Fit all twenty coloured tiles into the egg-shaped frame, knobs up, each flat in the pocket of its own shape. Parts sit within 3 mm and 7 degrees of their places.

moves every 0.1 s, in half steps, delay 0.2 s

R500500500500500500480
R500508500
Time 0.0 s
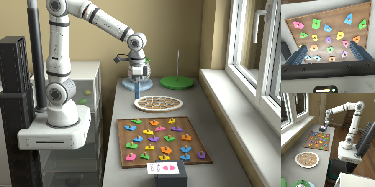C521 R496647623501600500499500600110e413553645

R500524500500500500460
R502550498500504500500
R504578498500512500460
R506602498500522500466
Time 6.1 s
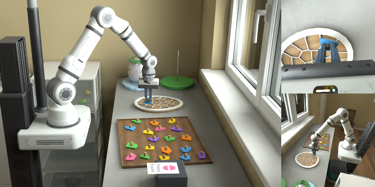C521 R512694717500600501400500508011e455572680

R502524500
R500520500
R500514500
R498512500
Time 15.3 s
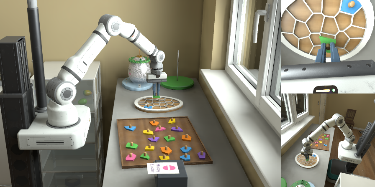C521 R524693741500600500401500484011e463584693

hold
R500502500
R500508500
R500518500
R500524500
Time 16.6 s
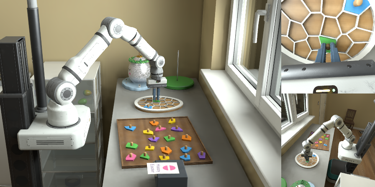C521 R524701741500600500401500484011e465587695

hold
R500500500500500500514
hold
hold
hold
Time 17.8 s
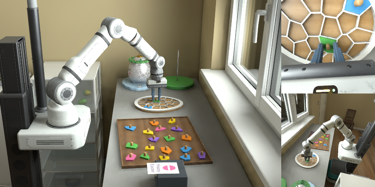C521 R524701741500600500401500484025e465587695

R519458431500522500500
R528466402500536500500
R531478386498546500500
R534490378498552500500
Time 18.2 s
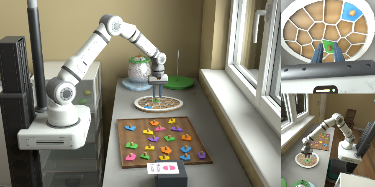C521 R526694734500600501400500491025e464582689

R534496376500552500500
R534500376500552500500
R534500378500552500500
R531506384498550500500
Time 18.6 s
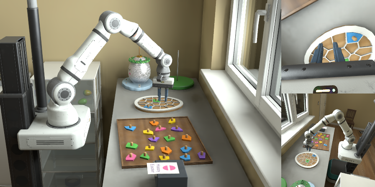C521 R533691709500600500403500526025e465577676

R531508392498546500500
R525514412498538500500
R519516431500530500500
R512518455500518500500
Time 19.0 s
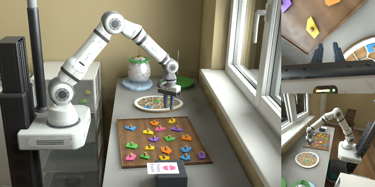C521 R539692684500600500419500559025e468576665

R508516473498510500500
R503510488
hold
hold
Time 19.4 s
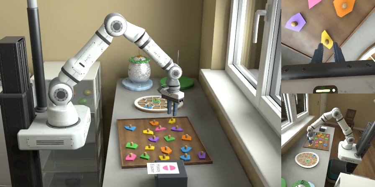C521 R542696673500600500429500571025e471578660

hold
R502508500
R500516500
R500524500
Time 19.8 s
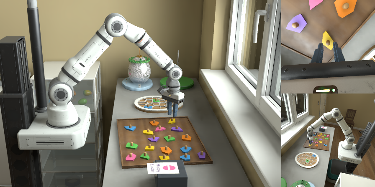C521 R542696673500600500429501571025e472578660

R500526500
R500522500
R500514500
R498506500
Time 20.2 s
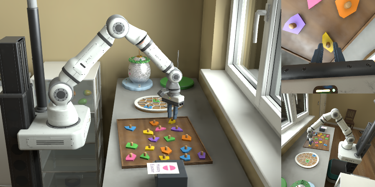C521 R542700673500600499429501571025e474580661

hold
hold
R500500500500500500475
hold
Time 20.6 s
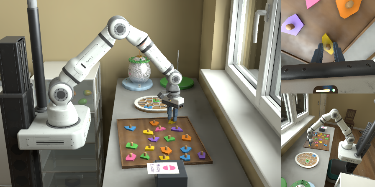C521 R542702673500600499429501571025e475581661

hold
hold
hold
hold
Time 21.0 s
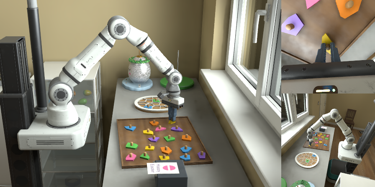C521 R542702673500600499429501571011e475581661

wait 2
R500484502
R500468506
R496452530500504500500
R491444558500508500500
R487452587500514500500
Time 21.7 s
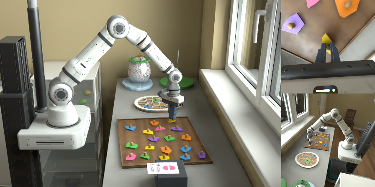C521 R542699673500600499429501571011e473579661

R484466607500518500500
R483484619502520500500
R484492623502520500500
R483498621502520500500
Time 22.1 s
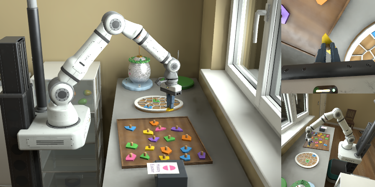C521 R540690690501600499436501577011e468577668

R482500623500520500500
R482502623500520500500
R483502621500520500500
R483506613502518500500
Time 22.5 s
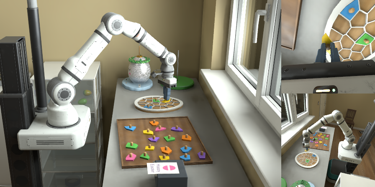C521 R537689716500600499448501586011e467580680

R486508605502518500500
R489512587502514500500
R491516567500512500500
R493516544
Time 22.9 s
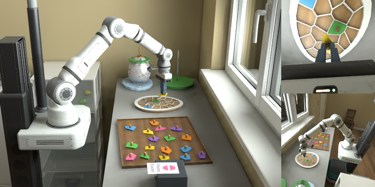C521 R534690740500600500461501592011e467587692

R496514526
R499508512502502500500
hold
hold
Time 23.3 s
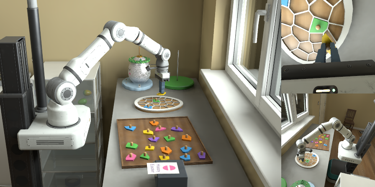C521 R532693751500600499466501594011e468593699

hold
R500508498
R500518498
R500526500
R500524500
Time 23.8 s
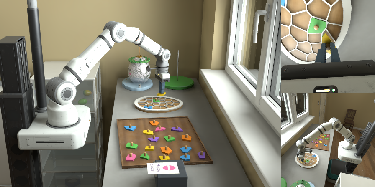C521 R532694751500600500466500594011e468593699

R498520500
R498516498
R500512500
R500510500
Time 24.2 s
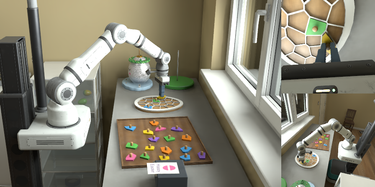C521 R532699751500600500466500594011e469595700

hold
hold
hold
R500500500500500500514
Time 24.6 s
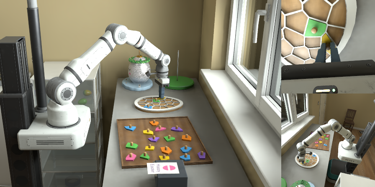C521 R532701751500600500466500594011e470596700

hold
hold
hold
hold
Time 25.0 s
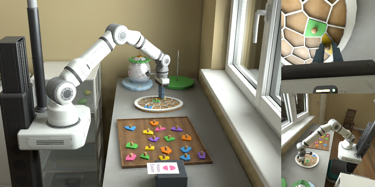C521 R532701751500600500466500594024e470596700

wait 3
R500484498
R499468490500502500500
R493456459500508500500
R488456425500518500500
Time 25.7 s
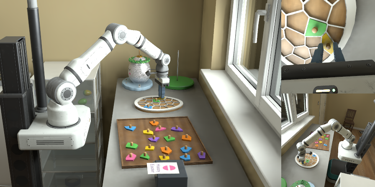C521 R532699751500600500466500594025e470596700

R486464395500530500500
R483478380500540500500
R482490374500544500500
R480496372498544500500
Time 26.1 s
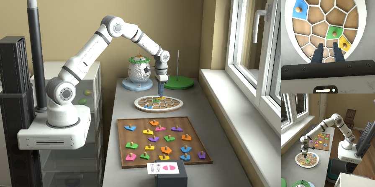C521 R530692734500600500482500598025e466585691

R480498372498544500500
R480498372500542500500
R482500372500542500500
R482502372498544500500
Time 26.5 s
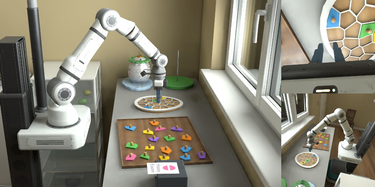C521 R525691707501600500514499599025e461574677

R481506378498542502500
R483508386500538502500
R487512405500532500500
R490516425498524500500
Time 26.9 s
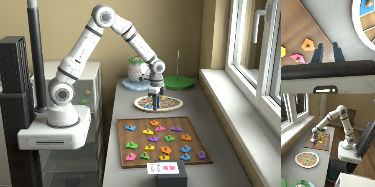C521 R521692681500600501543499590025e457568664

R492518451498516500500
R496516472
R499510488
hold
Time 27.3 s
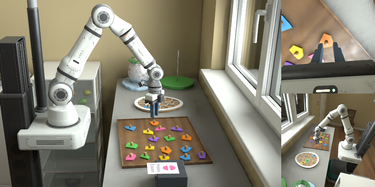C521 R519695667501600501557499582025e457567657

hold
hold
R500508500500502500500
R500518500
R500524500
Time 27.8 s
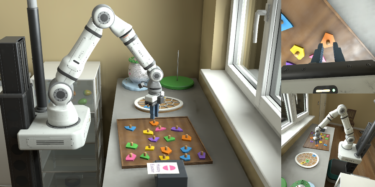C521 R519696666501600500557500582025e458567656

R498524500
R498520500
R500516500
hold
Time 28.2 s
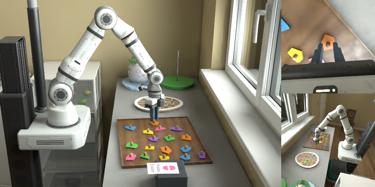C521 R519700666500600500558500582025e461569657

hold
R500498500500500500475
hold
R500500500
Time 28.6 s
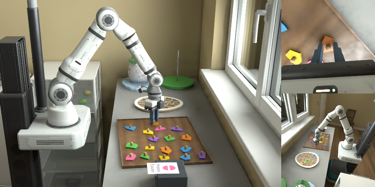C521 R519703666500600500558500582025e462570657

hold
hold
hold
R500492500
R500482502500496500500
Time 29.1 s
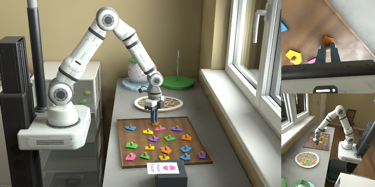C521 R519702666500600500558500582011e462570657

R502470506500484500500
R505460516500470500500
R513456535500452500500
R520460554500438500500
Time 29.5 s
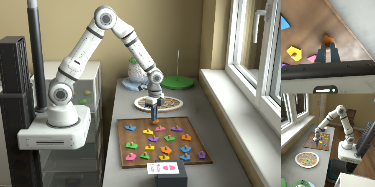C521 R519698667500600500551500586011e460569657

R525470570500430500500
R528480578500428500500
R528486582500428500500
R530492583500430500500
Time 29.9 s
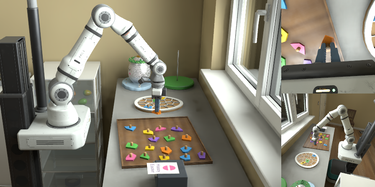C521 R523690679500600500509500600011e458568661

R530496583500430500500
R530498583502428500500
R528500582502428500500
R528500582500428500500
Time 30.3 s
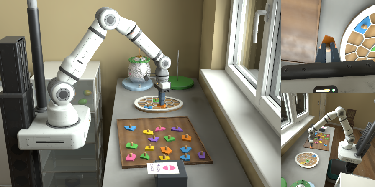C521 R530689696500600499458501591011e461572669

R530502583500430500500
R530504583500430500500
R528506578502428500500
R524506572502428500500
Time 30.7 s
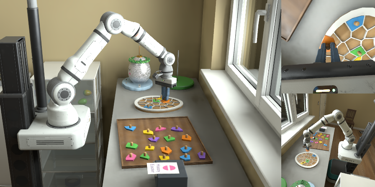C521 R536689713500600499419500558011e466578678

R521508562502432500500
R518510554500436498500
R515512541500448498500
R512512531500460500500
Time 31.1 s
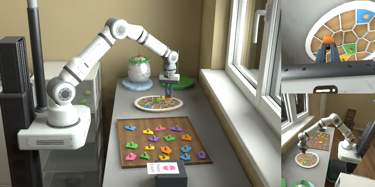C521 R541691728500600500401500511011e471586686

R508512521500474500500
R505510512502486500500
R502504506
hold
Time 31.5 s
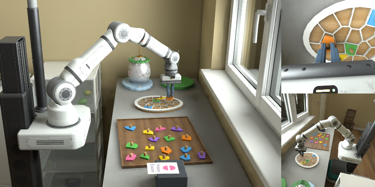C521 R544693734500600499401500485011e473592690

hold
R498508500
R498518498
R500526500
R500524500
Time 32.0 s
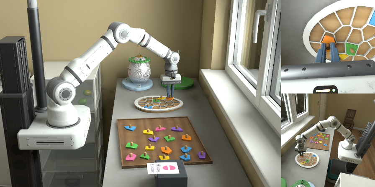C521 R544694734500600500401500484011e474593691

R500520500
R500514500
R500512500
R500510500
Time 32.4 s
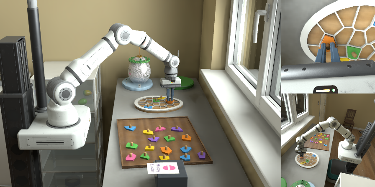C521 R544699734500600500401500484011e475595691

hold
hold
hold
R498500500498500500514
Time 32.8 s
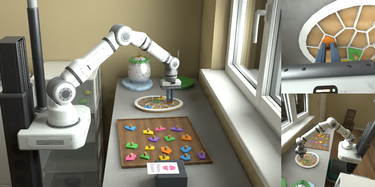C521 R544701734500600500401500484011e476596692

hold
R500500500500500500500
hold
hold
hold
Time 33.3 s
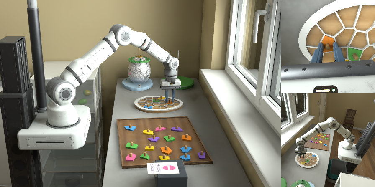C521 R544701734500600500401500484025e475596692

R498484498
R499468490
R501456460500502500500
R504456426500506500500
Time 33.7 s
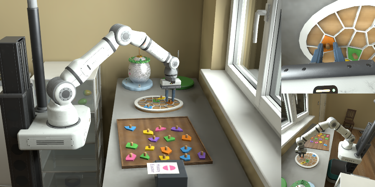C521 R544699734500600500401500484025e475595692

R506466394500508500500
R505480380500510500500
R504490372500512500500
R504496372500512500500
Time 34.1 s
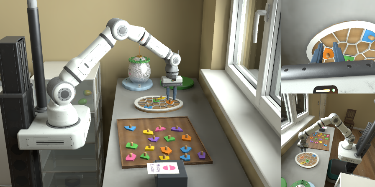C521 R544692717501600500401501488025e473587683

R504498372500510500500
R506500372498510500500
R506500372498512500500
R504500372500512500500
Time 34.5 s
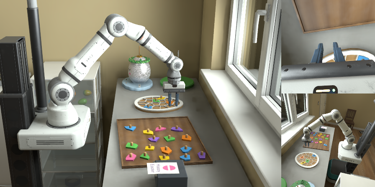C521 R545691690501600501400501496025e471580670

R504504378500510500500
R505508386498510500500
R503514406498508502500
R504518426500506500500
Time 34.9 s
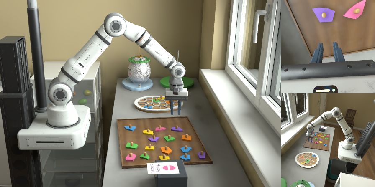C521 R545692664501600501400501504025e471577657

R502518452500504500500
R500514472
R501508488
hold
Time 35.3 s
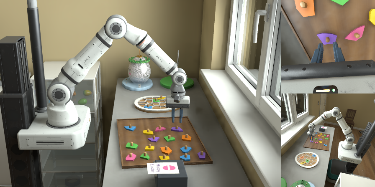C521 R546695650500600501400500509025e473578649

R500500500
hold
R498502500
R500508500
R500516500
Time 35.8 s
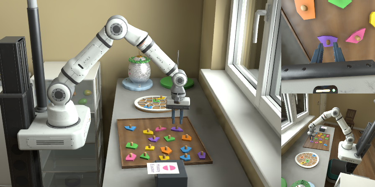C521 R546696649500600500400500509025e474578649

R500524500
R500526500
R500520500
R500514500
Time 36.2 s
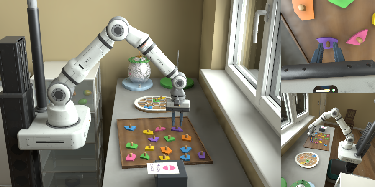C521 R546700649500600500400500509025e475580649

hold
hold
R500500500
R500500500500500500475
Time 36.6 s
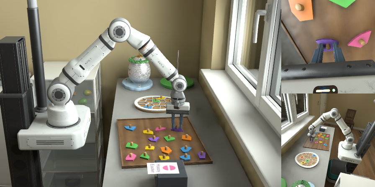C521 R546702649500600500400500509025e477581649

hold
hold
hold
hold
hold
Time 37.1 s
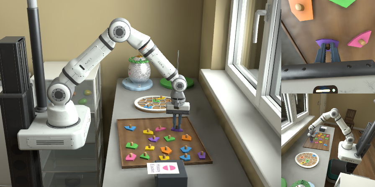C521 R546702649500600500400500509011e477581649

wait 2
R498484500
R496468506500502500500
R488452527500514500500
R476446552500526500500
R464452579500542500500
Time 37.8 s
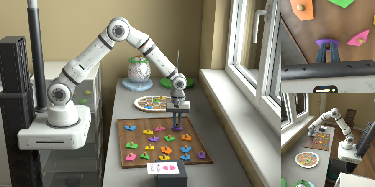C521 R545699649500600500400500509010e475580649

R454466597500556500500
R449482608500562500500
R447490610500564500500
R447496610502564500500
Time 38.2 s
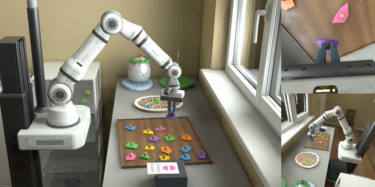C521 R539690665501600500407501537010e467573656

R447498610502564500500
R447500610502564502500
R449500610502564502500
R449500610502564500500
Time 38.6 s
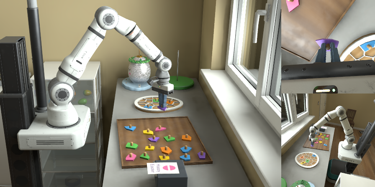C521 R528689688501600500433501574010e460570666

R449500610500564500500
R447500610500564500500
R449502610502564500500
R452506605502562500500
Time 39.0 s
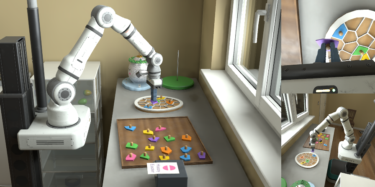C521 R518689712501600500473501596010e456571676

R456510595502558500500
R462514577502548500500
R471516562502536500500
R481516541500522500500
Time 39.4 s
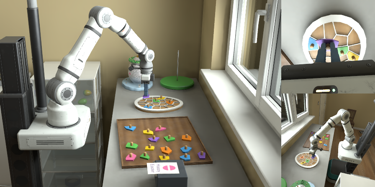C521 R508690734501600500517500599010e452573687

R490516523500512500500
R495510510
hold
hold
